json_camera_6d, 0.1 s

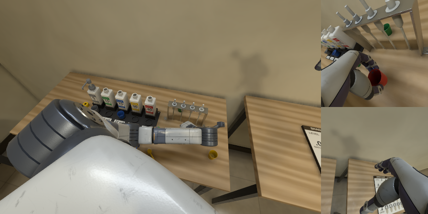R 417 -131 355, 0 61 79, 69 -57 44, 96, tips 15 -12 123, 21 106 124, 4 106 125, -13 107 122, -28 104 102. L 147 151 768, -1 59 80, 51 70 -51, 35, tips 15 -21 124, 24 -71 125, 6 -72 125, -10 -40 59, -21 -40 54. Base. Head 44 52. Camera 773, 0 -61 -79
{"right": {"position": [0.417, -0.131, 0.355], "rotation": [-0.720, -0.548, 0.425, 0.694, -0.569, 0.441], "gripper": 0.096, "thumb": [0.015, -0.012, 0.123], "index": [0.021, 0.106, 0.124], "middle": [0.004, 0.106, 0.125], "ring": [-0.013, 0.107, 0.122], "little": [-0.028, 0.104, 0.102]}, "left": {"position": [0.147, 0.151, 0.768], "rotation": [0.863, -0.403, 0.306, 0.506, 0.696, -0.510], "gripper": 0.035, "thumb": [0.015, -0.021, 0.124], "index": [0.024, -0.071, 0.125], "middle": [0.006, -0.072, 0.125], "ring": [-0.010, -0.040, 0.059], "little": [-0.021, -0.040, 0.054]}, "base": [0.000, 0.000, 0.000], "head": [0.766, 0.911]}

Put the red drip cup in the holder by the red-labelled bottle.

{"right": {"position": [0.417, -0.131, 0.355], "rotation": [-0.720, -0.548, 0.426, 0.694, -0.569, 0.441], "gripper": 0.096, "thumb": [0.015, -0.012, 0.123], "index": [0.021, 0.106, 0.124], "middle": [0.004, 0.106, 0.125], "ring": [-0.013, 0.107, 0.122], "little": [-0.028, 0.104, 0.102]}, "left": {"position": [0.119, 0.131, 0.766], "rotation": [0.808, -0.469, 0.358, 0.590, 0.652, -0.477], "gripper": 0.021, "thumb": [0.016, -0.032, 0.122], "index": [0.023, -0.066, 0.124], "middle": [0.006, -0.067, 0.124], "ring": [-0.010, -0.041, 0.057], "little": [-0.021, -0.041, 0.052]}, "base": [0.000, 0.000, 0.000], "head": [0.766, 0.911]}
